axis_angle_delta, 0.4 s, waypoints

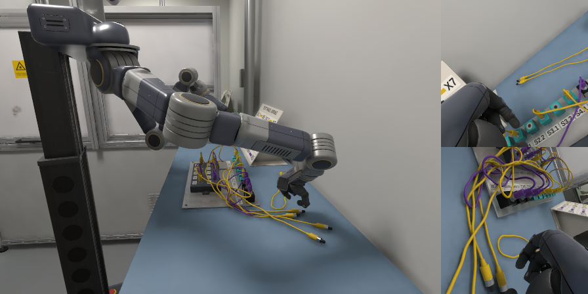R 539 -393 52, 36 7 -93, -15 99 1, 16, tips 17 25 107, 17 69 108, 7 43 74, -10 40 66, -21 39 59. L 440 -10 220, 0 0 -100, -94 34 0, 10, tips 15 -29 124, 15 -64 125, 6 -43 74, -10 -40 66, -22 -39 60. Base. Camera 100 -929 405, 34 90 -26, 93 -36 -1

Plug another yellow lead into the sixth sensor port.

right position: 0.2 0.3 -1.6; rotation: 0.11 -0.62 0.77 13.0; gripper: 1.6; thumb: 0.0 -0.1 0.0; index: 0.0 0.1 0.0; middle: 0.0 0.0 0.0; ring: 0.0 0.0 0.0; little: 0.1 0.0 0.0
left position: 0.0 0.0 0.0; gripper: 1.0; thumb: 0.1 0.0 0.0; index: -0.1 -0.1 0.0; middle: 0.0 0.0 0.0; ring: 0.0 0.0 0.0; little: 0.0 0.0 0.0
base: 0.0 0.0 0.0
